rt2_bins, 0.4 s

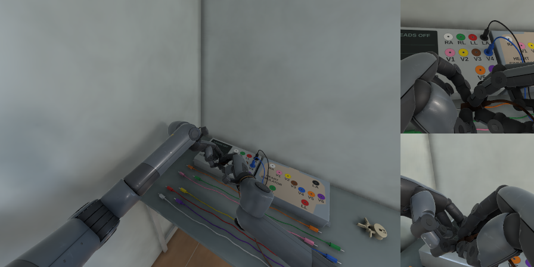R 588 -70 171, 52 55 -66, 85 -41 33, 2, tips 17 39 122, 24 58 124, 6 57 124, -13 40 64. L 601 -60 152, -52 -49 -70, -85 40 35, 0, tips 16 -34 108, 25 -57 110, 6 -45 63, -14 -43 57. Base. Camera 137 2 668, 80 2 -61, 3 -100 0

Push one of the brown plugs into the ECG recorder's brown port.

0 128 127 129 128 128 128 255 128 129 128 128 127 128 128 126 128 128 128 125 127 127 129 128 128 128 247 127 133 129 128 123 130 128 128 128 128 128 128 128 128 128
